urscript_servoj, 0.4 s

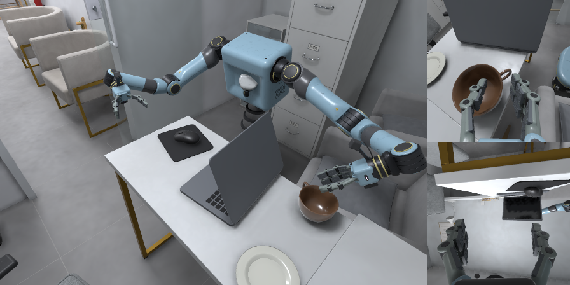R joints 73 9 56 81 -94 117, 715 -111 904, 14 96 -25, -99 15 0, 104. L joints 51 74 53 108 -105 89, 488 632 887, 46 -64 -62, -88 -42 -21, 46. Torso joints 189. Camera 1110 785 1484, -54 -56 -63, -73 69 1
servoj([1.2808, 0.1655, 0.9861, 1.4189, -1.6439, 2.0422]) # right
rq_move(0) # right
servoj([0.8954, 1.2901, 0.9233, 1.8935, -1.8317, 1.5616]) # left
rq_move(143) # left
set_torso([0.189])

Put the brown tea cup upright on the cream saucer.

servoj([1.2804, 0.1658, 0.9873, 1.4194, -1.6441, 2.0430]) # right
servoj([0.9023, 1.2324, 0.8572, 1.8309, -1.8649, 1.4711]) # left
